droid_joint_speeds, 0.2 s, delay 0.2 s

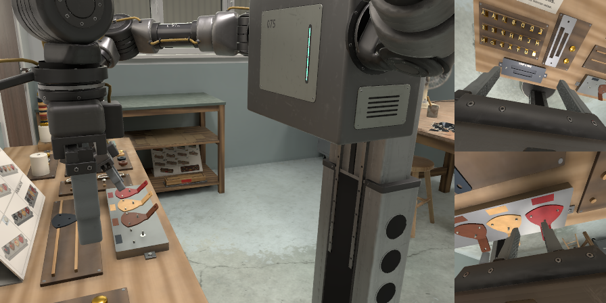R joints 92 36 -127 87 -72 24 -41, 437 -359 59, -44 1 -90, -4 -100 0, 42. L joints 116 31 -115 101 -75 20 158, 536 249 272, 0 0 -100, 0 -100 0, 110. Torso joints 734. Base. Camera 540 655 450, -38 -88 -29, -92 39 1

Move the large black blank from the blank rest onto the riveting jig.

[0.03, -0.13, 0.05, 0.12, 0.37, -0.53, 0.32, 0.62, 0.01, 0.00, 0.00, -0.01, 0.00, 0.01, -0.01, 0.00, -0.004, 0.000, 0.000, 0.00]
